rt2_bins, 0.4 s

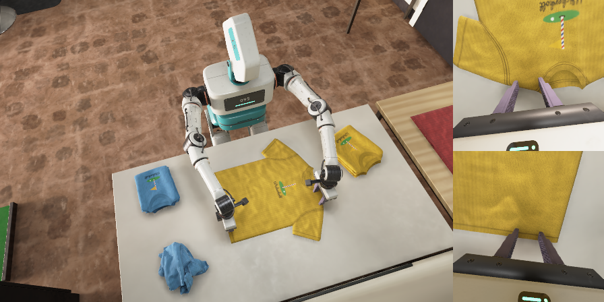R 648 -228 20, 1 0 -100, 100 1 1, 54. L 643 212 21, 0 0 -100, -100 -1 0, 54. Base. Camera 1015 -242 1344, -49 7 -87, 26 96 -7

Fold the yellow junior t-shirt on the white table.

0 128 128 126 128 128 128 147 128 128 127 128 128 129 147 128 128 128
